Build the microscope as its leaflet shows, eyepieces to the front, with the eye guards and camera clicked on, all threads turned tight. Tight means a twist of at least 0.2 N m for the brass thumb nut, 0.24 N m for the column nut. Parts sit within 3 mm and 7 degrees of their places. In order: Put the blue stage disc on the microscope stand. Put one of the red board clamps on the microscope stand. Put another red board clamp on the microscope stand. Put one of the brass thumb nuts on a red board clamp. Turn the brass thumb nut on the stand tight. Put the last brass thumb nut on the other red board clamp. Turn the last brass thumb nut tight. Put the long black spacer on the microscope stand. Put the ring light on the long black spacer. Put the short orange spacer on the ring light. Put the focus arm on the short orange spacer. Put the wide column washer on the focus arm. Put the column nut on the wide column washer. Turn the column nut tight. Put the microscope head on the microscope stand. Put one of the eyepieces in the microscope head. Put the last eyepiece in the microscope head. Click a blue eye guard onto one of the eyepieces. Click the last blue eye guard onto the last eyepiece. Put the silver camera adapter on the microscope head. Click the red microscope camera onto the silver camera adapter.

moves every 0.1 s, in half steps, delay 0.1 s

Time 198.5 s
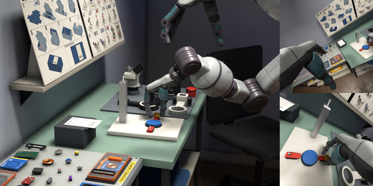C517 R517651683500600499418501557000t504545654i539574654m509555592e621647731 L538557567500600500598500478119t522514652i530370654m506370654e632552484

Rt509507499i497497499
Rt509506500i497498500
Rt510505499i496499499
Rt512505499i495499499
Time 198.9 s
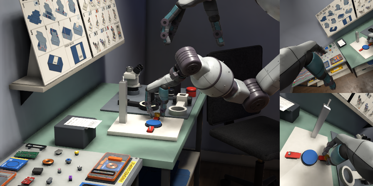C517 R517651683500600499418501557000t506545654i535572654m509555593e621647731 L538557567500600500598500478119t522514652i530370654m506370654e632552484

Rt513505499i494499499
Rt512507498i494499499
Rt511507498i494498499
Rt510508497i495497498
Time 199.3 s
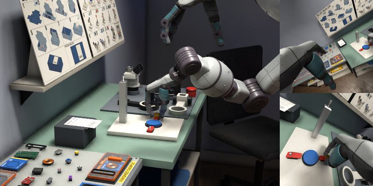C517 R517651682500600499418501557003t517542654i528576654m509555593e621647731 L538557567500600500598500479119t522514652i530370654m506370654e632552484

Ri497496499
Rt500496500i497506501
Rt498493500i498508500
Rt496494500i500507500
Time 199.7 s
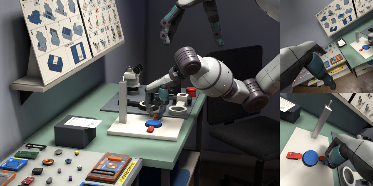C517 R517651682500600499418500557006t523541653i524581655m509555593e621647731 L537557567500600500598500478119t522514652i530370654m506370654e632552484

Rt491498500i507502500
Rt486503500i513497500
Rt485508500i515492500
Rt490509500i510492500
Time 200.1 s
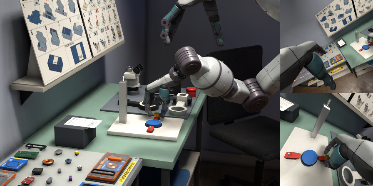C517 R517651683500600499418500557011t514538653i531584655m509555593e621647731 L538557567500600500598500478119t522514652i530370654m506370654e631552484

Rt498509500i503492500
Rt505510500i497492499
Rt508511499i494491498
Rt509509499i496495498
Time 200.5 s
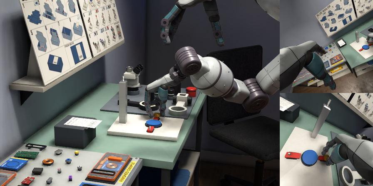C517 R517651683500600499418501557000t505544654i538572654m509556592e621647731 L538557567500600500598500478119t522514652i530370654m506370654e632552484

R497502500t508507499i497498499
Rt509506499i497499499
Rt510506498i495500499
Rt512506498i495500499
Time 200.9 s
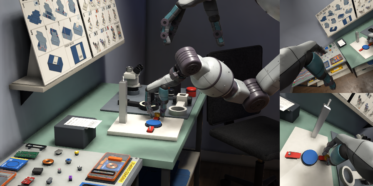C517 R517652683500600499418501557000t507544654i535572654m509555593e621647731 L538557567500600500598500478119t522514652i530370654m506370654e632552484

Rt512507498i494499499
Rt511507498i494499499
Rt510508498i494498499
Rt507508498
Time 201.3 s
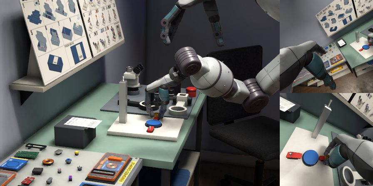C517 R517652682500600499418501557003t519542654i528576654m509555593e621647731 L537557567500600500598500479119t522514652i530370654m506370654e632552484

Rt502506498i497497499
Rt500500499i498502500
Rt500494500i499507501
Rt500494500i499507501
hold
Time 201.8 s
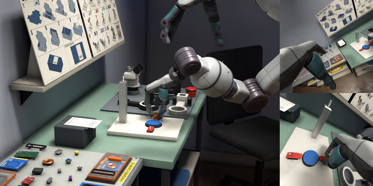C517 R517652683500600499418500557007t522540653i524581655m509555593e621647731 L537557567500600500598500478119t522514652i530370654m506370654e632552484

hold
hold
hold
Rt500499500i500499500
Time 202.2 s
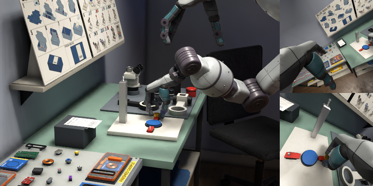C517 R517652683500600499418500557013t522536653i523585655m509555593e621647731 L537557567500600500598500478119t522514652i530370654m506370654e632552484

Rt500497500i500498500
hold
Rt500503500i500497500
Rt500505500i500495500
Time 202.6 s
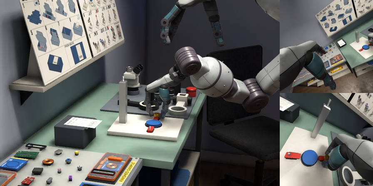C517 R517652683500600499418500557015t522534653i523583655m509555592e621647731 L538557567500600500598500478119t522514652i530370654m506370654e632552484

Rt500505500i500494500
Rt500505500i500499500
Rt500505500
Rt500502499i501495499
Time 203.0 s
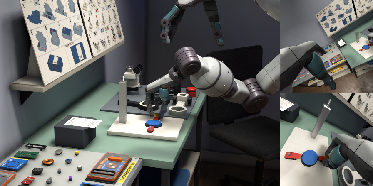C517 R517652683500600499418500557008t522539654i523581655m509555592e621647731 L538557567500600500598500478119t522514652i530370654m506370654e632552484

Rt500504498i501490498m500499498
Rt500505498i501489497m500499496
hold
Rt500506499i501491498m500500496
Rm500500496
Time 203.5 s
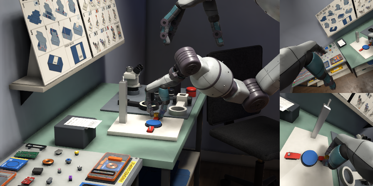C517 R517652683500600499418500557006t522539653i523578655m509554589e621647731 L537557567500600500598499478119t522514652i530370654m506370654e632552484

Rm500500496
Rt500506498m500500496
hold
Rm500500496
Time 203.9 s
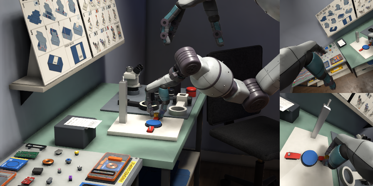C517 R517652683500600499418500557006t522540653i523579655m509554584e621647731 L537557567500600500598500478119t522514652i530370654m506370654e632552484

hold
hold
Rm500501498
hold
hold
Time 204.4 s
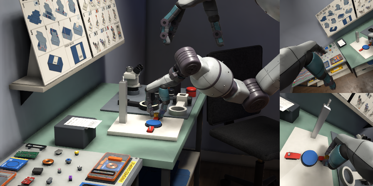C517 R517652683500600499418500557007t522539653i523579655m509555579e621647731 L537557567500600500598500478119t522514652i530370654m506370654e632552484

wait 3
Ri501494499m500500501
Rt500498500i500502500m500500502
Rt499495500i500505500m500500503
Rt495496500i505503500m500500503
Rt488500500i511499500m500500503
Rt485506500i515494500m500500503
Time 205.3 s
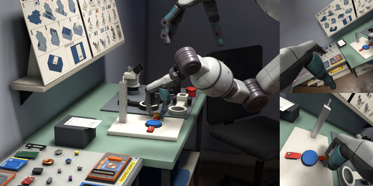C517 R517652683500600499418500557013t520536653i525583655m509555582e621647731 L538557567500600500598500478119t522514652i530370654m506370654e632552484

Rt486509500i512492500
Rt494509500i505492500m500500502
Rt502509500i498492499
Rt508510499i495491498
